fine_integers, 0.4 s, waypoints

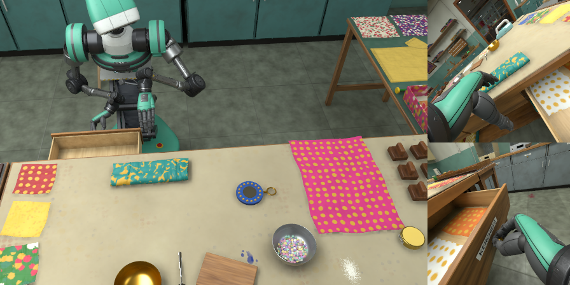R 413 -134 746, 77 1 -63, 1 -100 0, 0, tips 20 44 122, 21 52 126, 4 61 127, -12 49 122, -27 85 110. L 546 125 959, 25 0 -97, -97 0 -25, 96, tips 15 12 123, 21 -106 124, 5 -107 125, -13 -107 121, -28 -104 102. Base. Camera 1850 300 2270, -66 8 -75, 10 100 1
41338,-13450,74586,-28328,-88,-13403,0,1979,4369,12222,2058,5221,12556,401,6094,12694,-1243,4924,12203,-2742,8473,10964,54643,12512,95933,-20807,20857,-2664,9600,1491,1206,12284,2121,-10578,12414,450,-10675,12524,-1282,-10739,12110,-2819,-10444,10218,0,0,0

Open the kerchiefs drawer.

37672,-13447,74128,-28431,-29,-13207,0,1985,7166,10625,1938,3277,11596,449,4790,12073,-1240,4978,12198,-2740,8532,10960,54629,12498,95941,-20808,20858,-2668,9600,1485,1209,12281,2112,-10587,12456,446,-10681,12596,-1220,-10750,12098,-2818,-10447,10229,9,11,-2
